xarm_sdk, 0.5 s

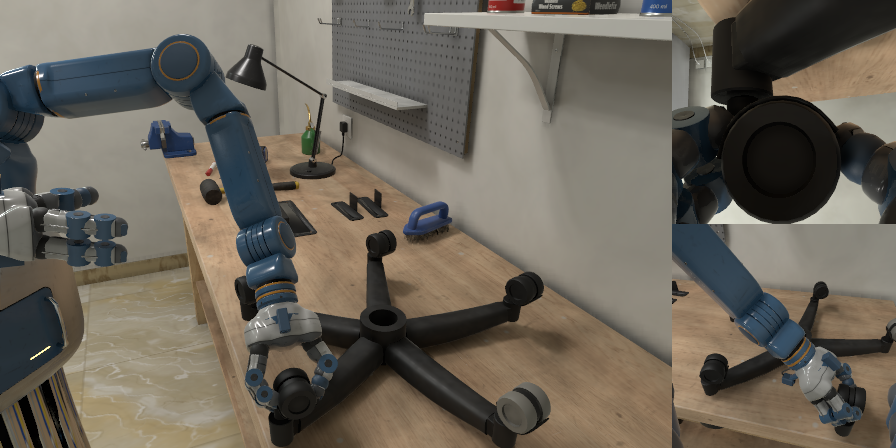R 418 -1 1225, 53 83 -17, 84 -54 -5, 115, tips 0 -72 116, 15 70 117, -15 70 117. L 618 89 969, 48 -58 -65, 79 62 3, 41, tips 0 31 115, 14 -33 117, -17 -31 117. Camera 883 -385 1447, -36 84 -40, 92 39 -1
right.set_servo_cartesian([417.7, -1.0, 1224.8, -163.7, -80.1, 41.0])
right.set_gripper_position(850)
right.move_thumb(0.0, -71.6, 115.8)
right.move_index(15.3, 70.4, 117.4)
right.move_middle(-15.3, 70.4, 117.4)
left.set_servo_cartesian([617.5, 89.3, 968.9, 177.0, 49.1, 125.7])
left.set_gripper_position(300)
left.move_thumb(0.0, 31.3, 114.8)
left.move_index(14.1, -33.0, 116.9)
left.move_middle(-16.9, -30.6, 116.8)

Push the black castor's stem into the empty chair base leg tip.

right.set_servo_cartesian([419.0, -0.7, 1224.2, -163.5, -80.0, 40.8])
left.set_servo_cartesian([617.2, 90.0, 956.6, 177.4, 48.7, 126.1])
left.set_gripper_position(189)
left.move_thumb(0.0, 5.3, 99.8)
left.move_index(15.0, -9.1, 106.9)
left.move_middle(-15.0, -8.6, 106.8)
